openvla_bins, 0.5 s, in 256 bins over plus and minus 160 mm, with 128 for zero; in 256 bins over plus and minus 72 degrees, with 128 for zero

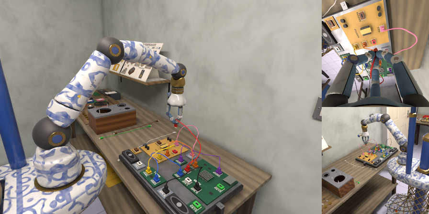R 76 72 923, -2 94 33, 99 7 -14, 2, tips 0 -9 147, 9 5 148, -6 4 146. Base. Camera 588, 2 -94 -33

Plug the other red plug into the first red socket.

127 152 136 128 128 128 0 128 128 128 128 128 128 128 128 128 128 128 128
